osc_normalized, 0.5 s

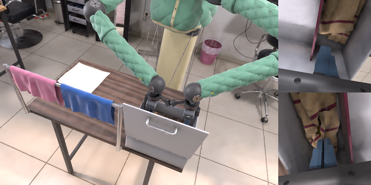R 664 270 817, -4 -1 -100, 96 28 -4, 2. L 628 464 853, -3 10 -99, -96 -28 0, 0. Camera 1330 587 1653, -62 -38 -69, -60 80 10

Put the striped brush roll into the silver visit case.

[-0.081, -0.045, 0.008, -0.035, 0.111, -0.001, 0.92, 0.000, 0.000, 0.000, 0.000, 0.000, 0.000, 1.00]
